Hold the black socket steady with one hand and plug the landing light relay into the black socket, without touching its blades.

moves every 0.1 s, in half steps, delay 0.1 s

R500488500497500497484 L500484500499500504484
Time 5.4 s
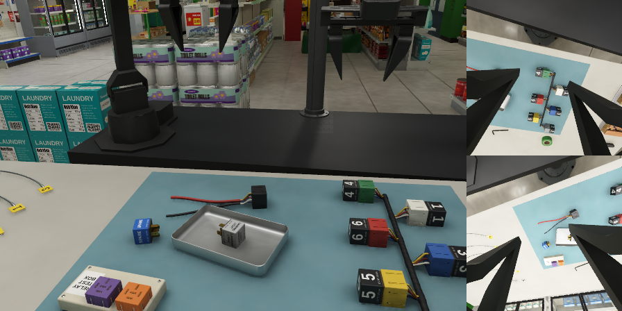C525 R486520409499600501597501476066 L553533400501600500597499476066

R505498496497506497500 L488490487500494506500
R517514487497514497500 L472500466503486510500
R528532475497524497500 L450514439508476514500
R536546465499532498500 L433524417511466518500
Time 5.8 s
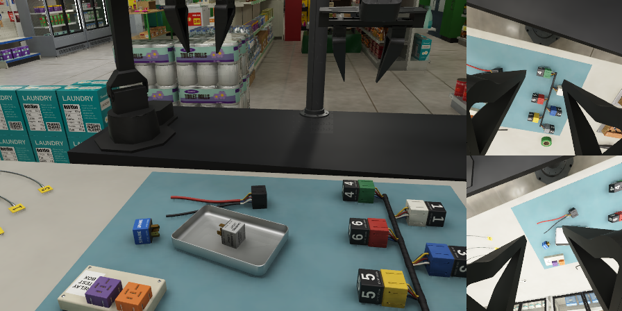C525 R488521407500600500596500471050 L551534398500600502598500479050

R539552462499538498500 L423530405514460519500
R540554459499540498500 L421532406514458521500
R542550459499540496500 L421532412516458520500
R543550461498540494500 L425528419516458520500
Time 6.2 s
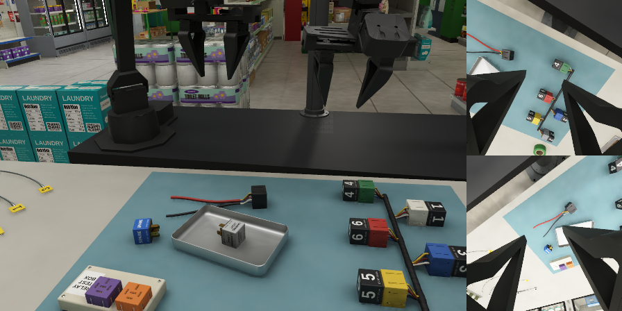C525 R493531402499600502587502451050 L540541384492599509600508501050

R542546463496540495500 L429526425516458520500
R540542464496540495500 L432524428514460521500
R538538466497540497500 L437524433514460521500
R536536467497540497500 L443524439514460521500
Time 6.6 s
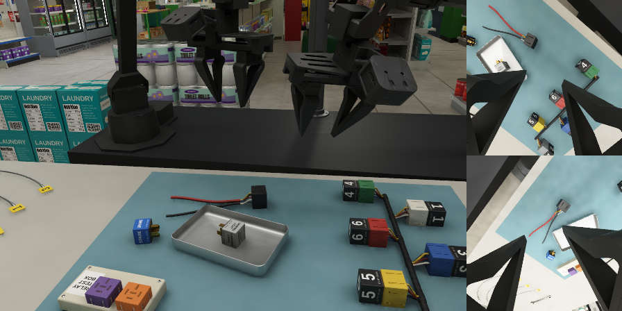C525 R498541396501600503573501432050 L529549373481597515595515526050

R533536470497540497500 L452524447514458521500
R529534471497540497500 L456520454512458521500
R525532472498540494500 L457516458512458521500
R521528473498540494500 L457512460512460521500
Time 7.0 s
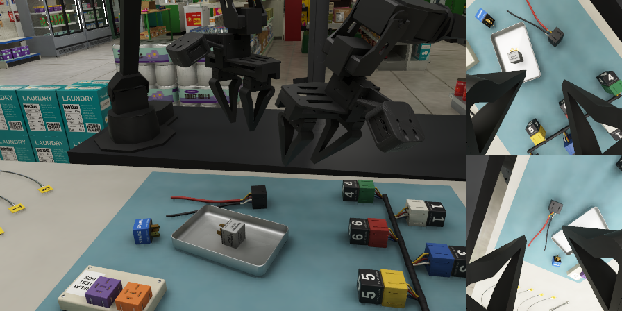C525 R502549392501600503555502416050 L521555365469594517585519549050

R520526474496542495500 L458510462514460521500
R516522475497542497500 L461504463515460523500
R515522479497542497500 L459500464515458523500
R512522484499542496500 L459502464514458521500
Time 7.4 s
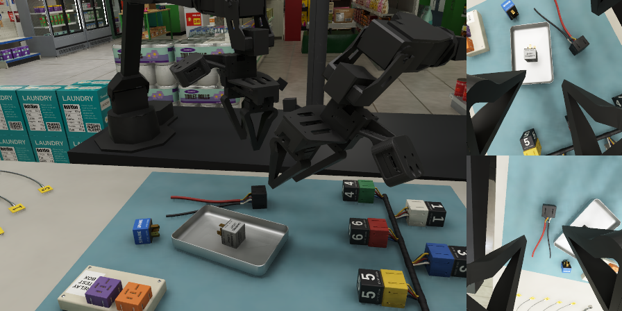C525 R505556389502600504533503406050 L515560359457589517570521569050

R511522487499542496500 L462498469514458521500
R507522488499540498500 L465482472512460521500
R504518491499536498500 L470468482510464522500
R502512493499528498500 L479462491507472519500
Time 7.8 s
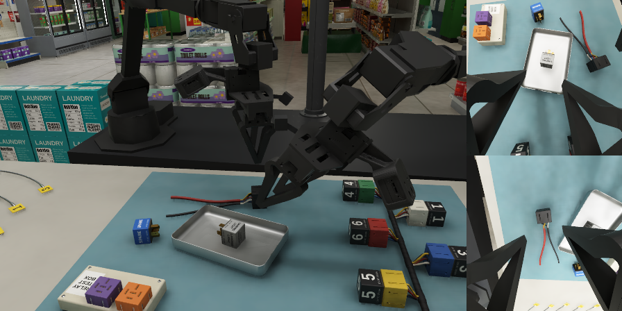C525 R506560387503600503510503401050 L509564355447583513550518585050

R501504496499518498500 L485454500502482516500
R499500498
hold
hold
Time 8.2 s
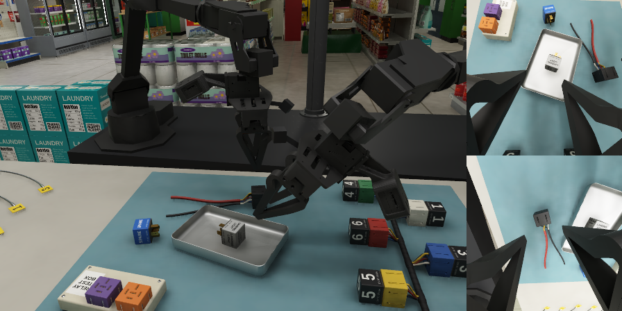C525 R506562387504600503500503400050 L508566354443581511540516590050

hold
R499498498
R500522500
R501550502
R502572501
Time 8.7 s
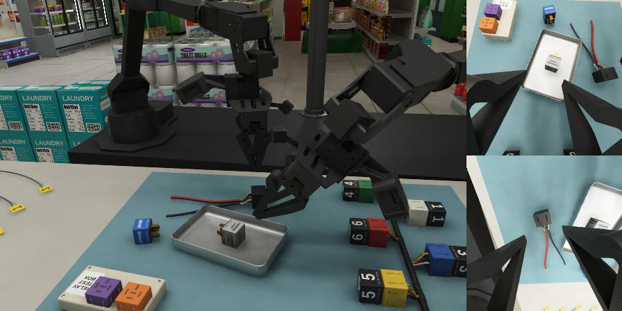C525 R506563387504600503500503400050 L508566355443581511540516590050

R502578501
R502566501
R503548503
R503526503
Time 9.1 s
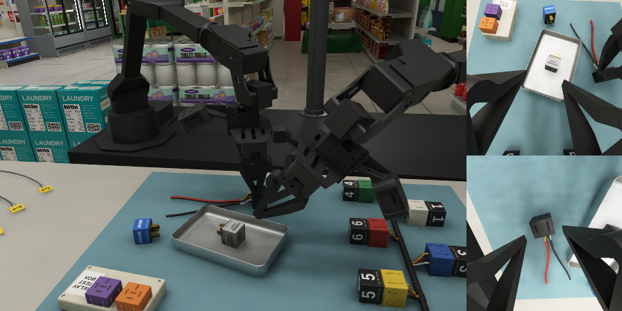C525 R506575387504600503499503400050 L508566355443581511540516590050

hold
R504500501
hold
hold
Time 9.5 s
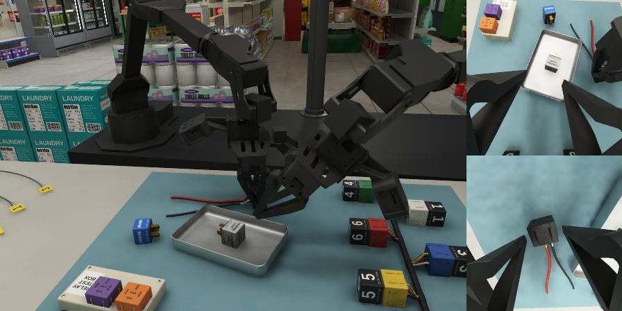C525 R506579388504600503499503400050 L508566355443581511540516590050

R504494501498498499460
R504494501498498499460
R504494501498498499467
R504492501
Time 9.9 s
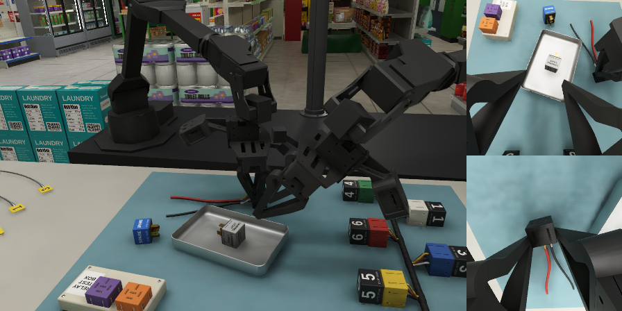C525 R506580387504600503499503400029 L508566355443581511540516590050

R506482500501500498500
R509460502509500495500
R516438512519502493500
R526420524530502489500
R537414542540504487500 L489458505494500508500
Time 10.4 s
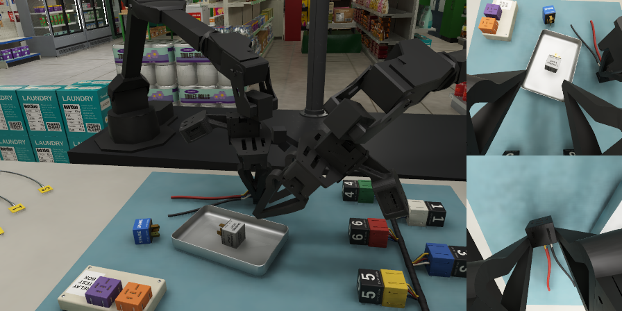C525 R507577389505600508500508400029 L508566355443581511540516590050

R549414561546502487500 L485484513493500504500
R562418578548502486500 L474506520488498501500
R570424592548500486500 L466518526485498500500
R579428604548500484500 L457524531482498501500
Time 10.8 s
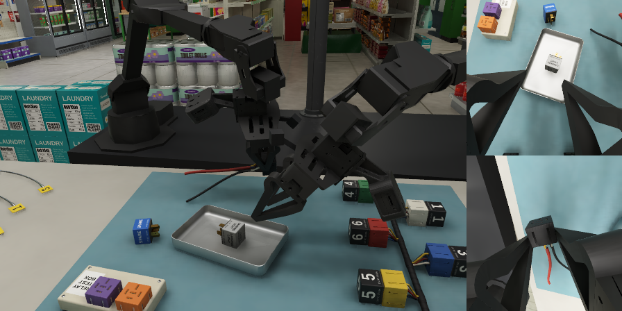C525 R512566397511594532498533406029 L507568355443582509540518590050

R586432613549500484500 L454528530479500500500
R587440617549500484500 L456528521480500502500
R581450618548502486500 L460522513484498501500
R572460606542502488500 L466510504
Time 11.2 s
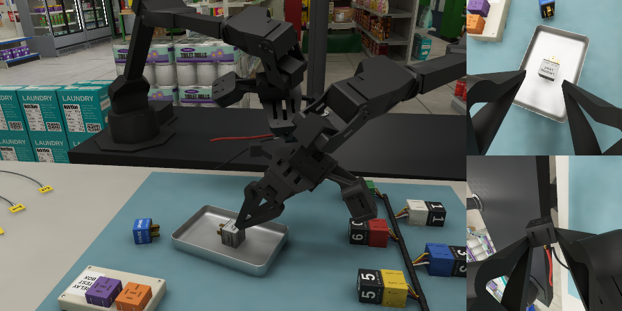C525 R525557414517580557500558418029 L501575360444583501539525588050

R555470584535502490500 L475500499
R537480556523500493500 L482492497495500504500
R518486528513500494500 L488484495
hold
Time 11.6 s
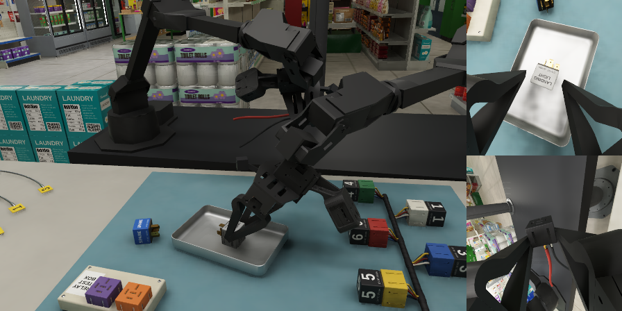C525 R535553429521566572502573432029 L498580361445584497539528588050

hold
hold
hold
L492476500497500505460
L492476500497500505460
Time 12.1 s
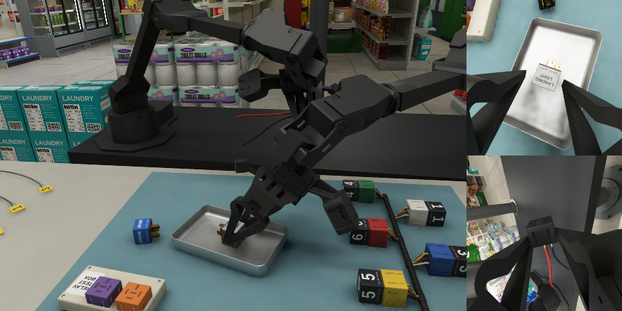C525 R536553430522565573503574433029 L497580361445584497539528588050

L492476500497500505461
hold
R501490502503502497500 L503460497
R500490500510502497500 L524428491498500507500
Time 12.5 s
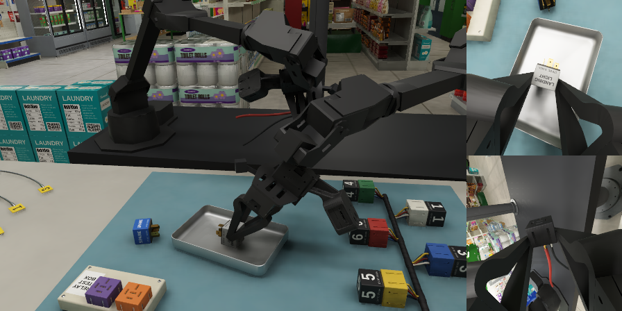C525 R536553430522565573503574433029 L497580361445584497539529588028

R500488500515504496500 L556404490500500506500
R501488502521504494500 L590386493502498506500
R503486503524504491500 L613380501504496505500
R504484505528504490500 L628390518505496503500
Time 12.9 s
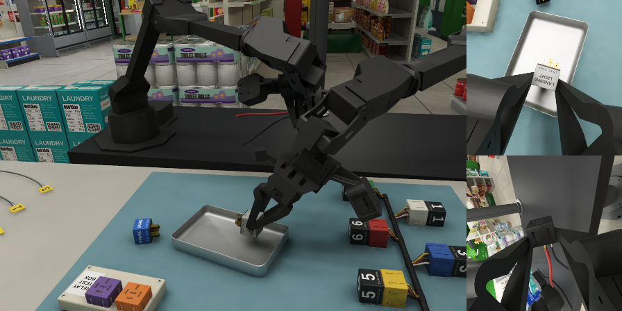C525 R536553430524558578503580439029 L507575361447585499540526588028

R503486510531504491500 L632412540506498500500
R503486510531504491500 L628426557506498498500
R504486507531504491500 L624436571506498498500
R504484507531504491500 L619442583506498498500
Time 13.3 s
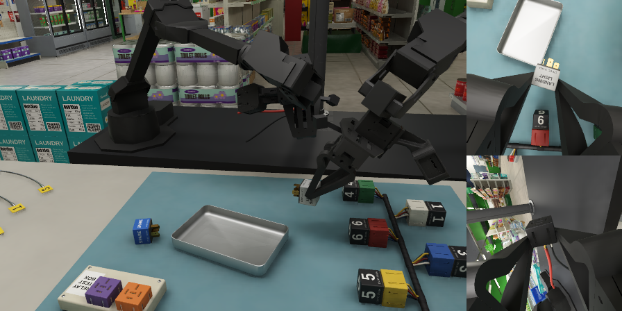C525 R537552432528544585506588453029 L529566367451587503540519590028

R505484505531504491500 L615448590506498498500
R506484507531502491500 L610454594506498498500
R506484507531502491500 L602458604506498498500
R506484507531502491500 L593462615507498496500
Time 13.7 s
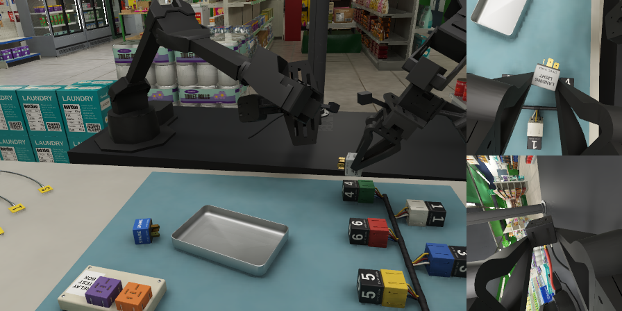C525 R538551432531528591509594468029 L548562380455589507540513591028

R506484507531504491500 L580462627507498496500
R509486508531504491500 L563462634507500496500
R509486510531504491500 L542458640507500496500
R509484510531502491500 L519454642506500498500
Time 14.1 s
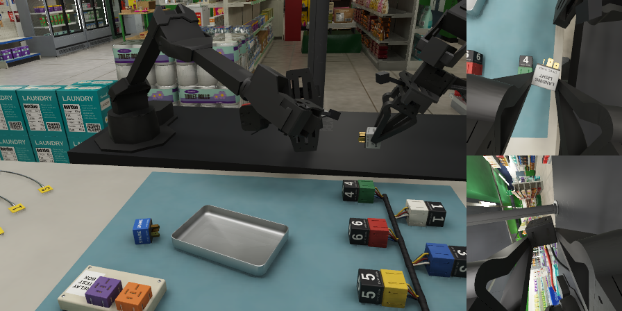C525 R539551434533512594513598483029 L561559400459591511538506592028

R509484508529502492500 L496452640506500498500
R509486508529502492500 L474456636505502496500
R509486508524502491500 L465460618505502496500
R506488507521502492500 L460458586502502499500
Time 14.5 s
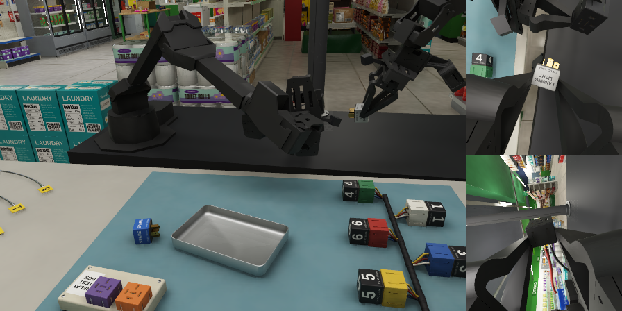C525 R540550435535496594517599498029 L561555422463592514537500593028

R505488505515500494500 L467470553
L478476525501500502500
R501490504
hold
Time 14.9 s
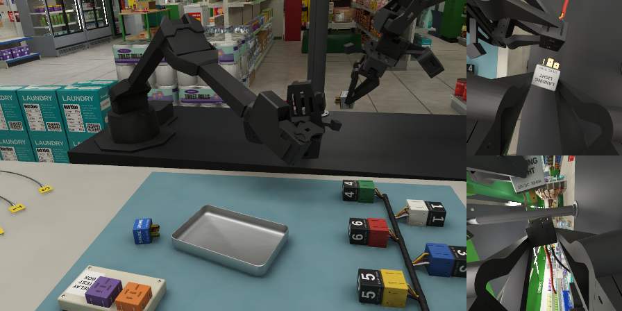C525 R541550435535488593519598506029 L557552431465592516537498593028

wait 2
R500476500497502497500 L484486501495500505500
R499468498496504495500 L475486499492498509500
R499464496496508493500 L469486500486498510500
R499462496496508493500 L465484502483498513500
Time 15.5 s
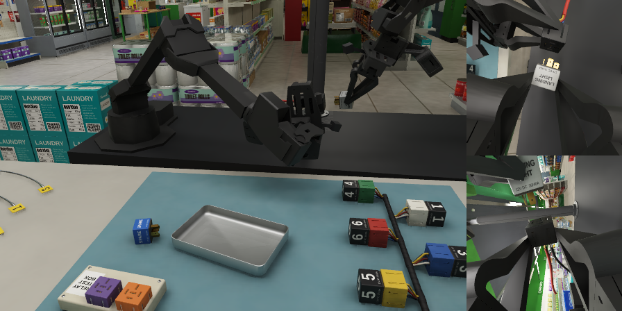C525 R541550435536487593519598506029 L557552431465592514536500593028

R499458496496508493500 L468484503484498511500
L470484504488500510500
hold
hold
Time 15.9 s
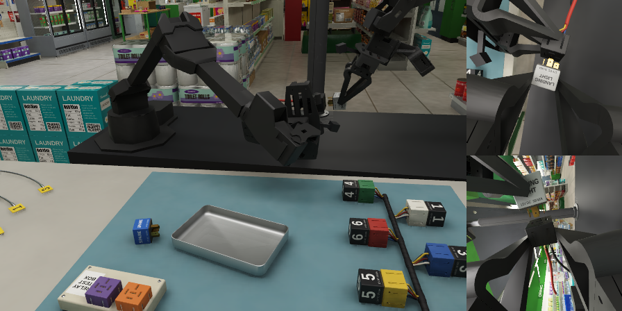C525 R541550435539487591519598506029 L553552431462592506535508593028

L485484500
hold
hold
hold
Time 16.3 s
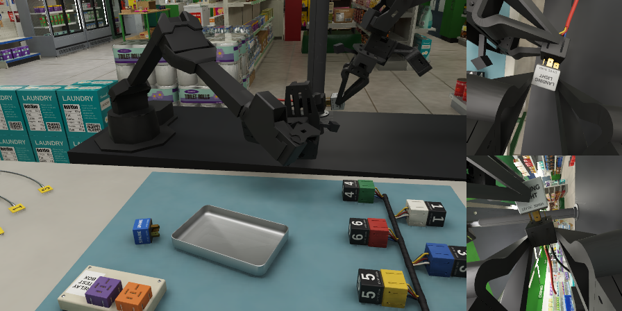C525 R541550435539487591519598506029 L552552431461592505535509593028

L490484501
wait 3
R499462498496502495500 L488484503500502506500
hold
R501462498496504495500 L488484503500500506500
hold
R501462498
R501460498496504493500 L487484504500500506500
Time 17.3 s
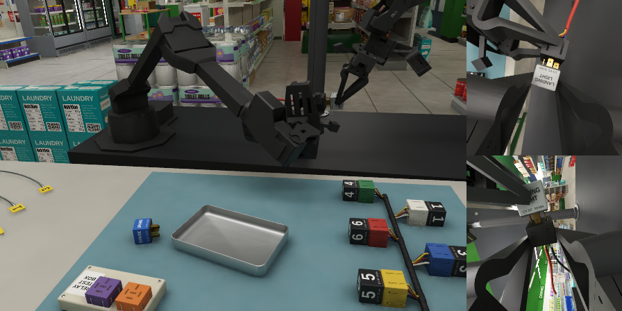C525 R541550435540487591518598506029 L552552431461592505535510593028

R504460499 L485484506500502508500
R504460499 L482484511
R506458498 L481484514
R506460500496504493500
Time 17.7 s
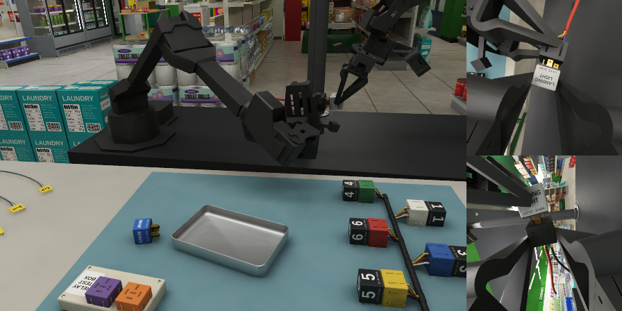C525 R541550434540486590519598506029 L552552432460592505535510593028

hold
L483482515
hold
hold
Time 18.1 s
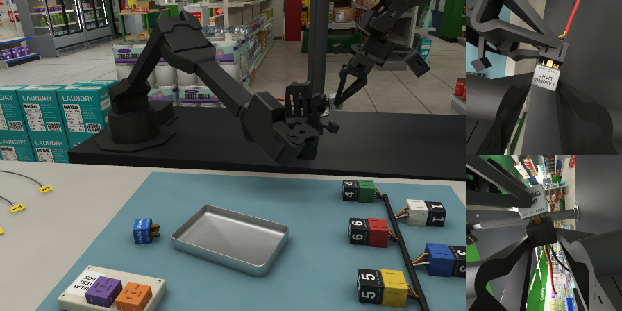C525 R541550434541487590518598507029 L551552431460592505535510593028

R509458502 L480480518500504508500
L477480521501504510500
R513458502493506491500 L475480528
R515456502495506489500 L474478534501506512500
R518454503 L475476536
R518452503495506489500 L474474539502510514500
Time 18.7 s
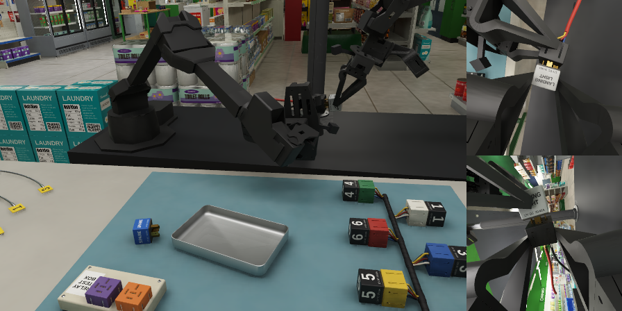C525 R541550434541487590518598506029 L551552431460592504534510594028

L474474541
L475474538
R513454502 L479476529501508512500
R509458504495502491500 L483478519501506510500
R505460505496502493500 L484480511500504508500
R504462505496500493500 L487480504500502506500
L488482503
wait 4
R503464503496500493510
R501464504496502493509
R497466505496508495500
R491468507496516495500
R485468506496522495500
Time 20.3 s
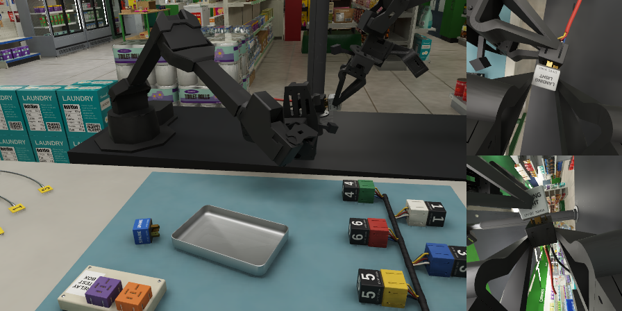C525 R541550435543487589518598506029 L551552432460592504534510593028

R479472508495526497500 L489482497
R481472505495524497500
R487472504497520497486
R497478503499512498500
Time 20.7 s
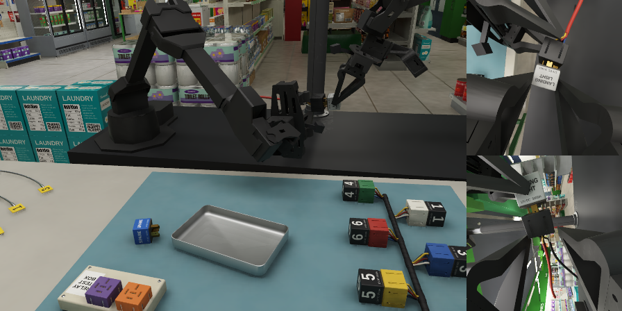C525 R538551436554488583518598503029 L551552432460591505535511593028

R503486503
R506488500
R508486500498500499500
R510484499498500499490
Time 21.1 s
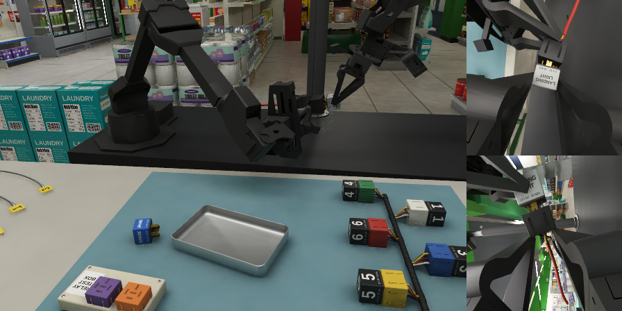C525 R538551436557487581518598504025 L550552432460592504535511593027

R510484499498500499490
R508484500498500499490
R508484500499500496490
R508484500499500496490
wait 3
R506484500499500496510
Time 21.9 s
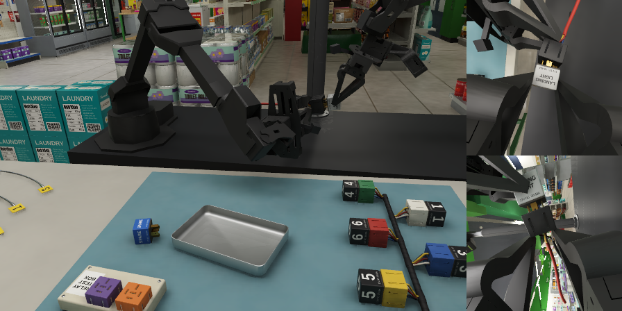C525 R538551436557487581517598504024 L551552432460592504535511593027

R502482501
R499478504494502493500
R493474506491504492500
R490472507489504491500
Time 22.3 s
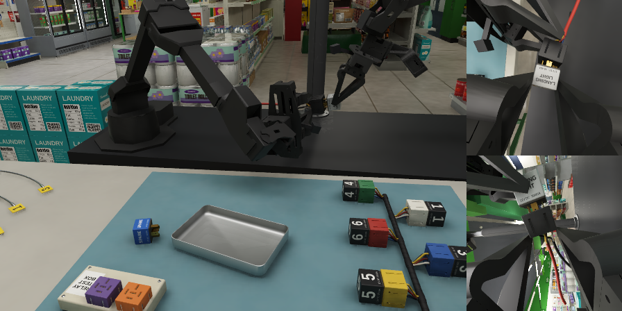C525 R539551436557487581518598503034 L551552432460592504535511593027

R491468505489502491500
hold
hold
hold
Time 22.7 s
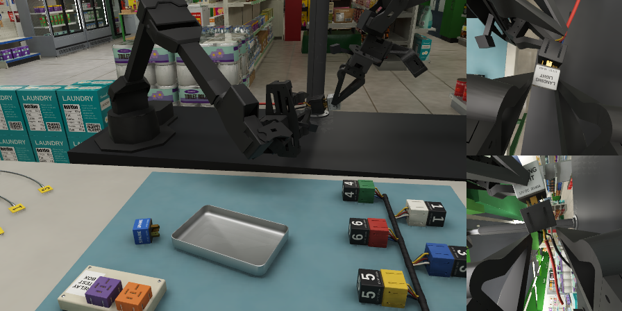C525 R538551437557488581519598501034 L551552432460592504535511593027

R496472501495502495489
hold
R498470499
hold
R499470498
